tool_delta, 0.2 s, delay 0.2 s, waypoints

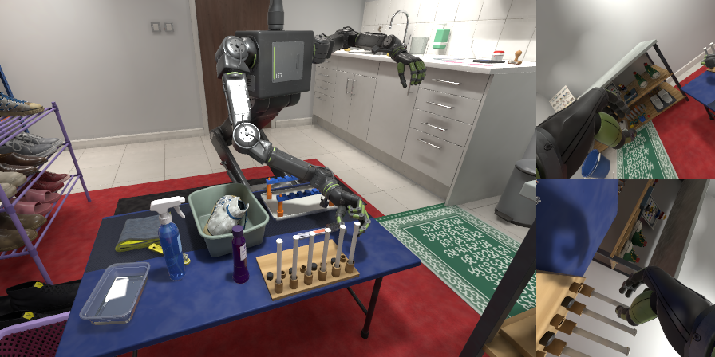R 241 512 639, -22 27 -94, 97 -1 -23, 23, tips 15 28 124, 23 66 126, 6 66 125, -10 40 66, -22 39 60. L 584 184 1189, 11 92 -37, -24 39 89, 30, tips 15 -24 124, 21 -69 126, 4 -70 125, -13 -71 121, -27 -72 110. Base. Camera 631, 0 47 88, 100 0 0

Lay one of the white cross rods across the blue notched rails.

R507503508498498497499t500500500i500500500m500500500r500500500l500500500 L500500500500500500501t500500500i500500499m500500499l500500500 B500500500
